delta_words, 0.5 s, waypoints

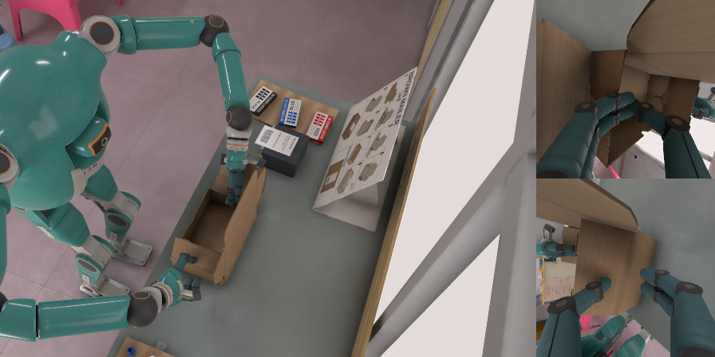R -116 1263 511, 38 66 65, 2 69 -72, 39, tips 0 -28 145, 12 28 146, -12 28 147. L -25 1286 731, -6 64 -76, -12 -76 -63, 0, tips 0 11 143, 12 4 141, -12 3 142. Base. Camera 1358, 5 84 53, 100 -6 0

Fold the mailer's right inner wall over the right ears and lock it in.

R right 20 down 9 away 26 tipnear 22 cw 9 tipright 6 open 2t500498501i500500500m500501500 L left 1 down 14 away 1 tipleft 1 open 1t500499500i500487505m500489504 B500500500
